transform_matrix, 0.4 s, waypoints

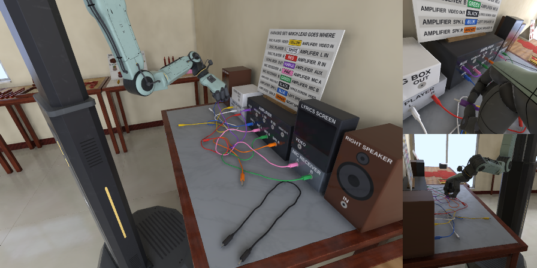R 565 -71 933, 30 -4 -95, -11 -99 0, 0, tips 22 44 129, 25 66 131, 8 55 75, -13 52 68. Base. Camera -220 -746 1310, 59 65 -49, 71 -70 -6
matrix: 0.948 -0.108 0.299 0.565 -0.102 -0.994 -0.035 -0.071 0.301 0.003 -0.954 0.933; gripper: 0.000; thumb: 0.022 0.044 0.129; index: 0.025 0.066 0.131; middle: 0.008 0.055 0.075; ring: -0.013 0.052 0.068
base: 0.000 0.000 0.000

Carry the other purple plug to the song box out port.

matrix: 0.842 -0.479 0.251 0.597 -0.458 -0.878 -0.138 -0.056 0.286 0.001 -0.958 0.937; thumb: 0.025 0.063 0.117; index: 0.029 0.047 0.119; middle: 0.008 0.054 0.075; ring: -0.013 0.051 0.068
